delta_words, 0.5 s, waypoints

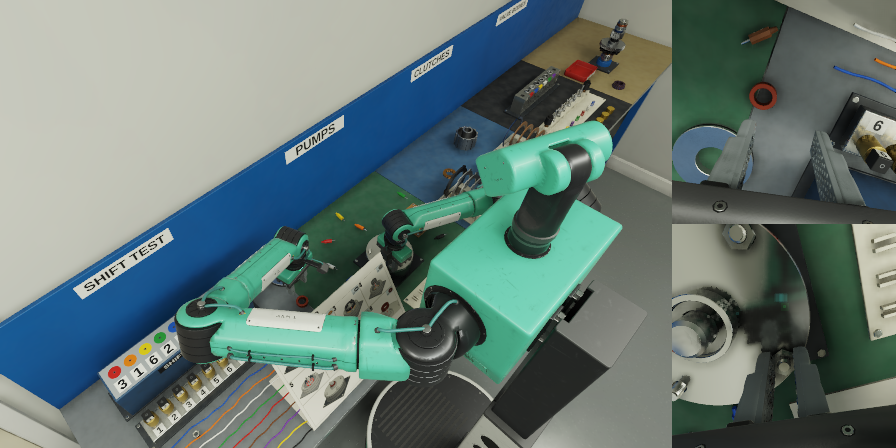R 158 1197 811, 0 100 0, 62 0 -78, 16. L -137 1114 688, -1 100 0, -56 -1 -83, 45. Base. Camera 1273, -2 77 64, 100 2 0

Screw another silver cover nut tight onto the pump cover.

R left 1 up 1 ccw 26 open 12 L right 0 B500500500
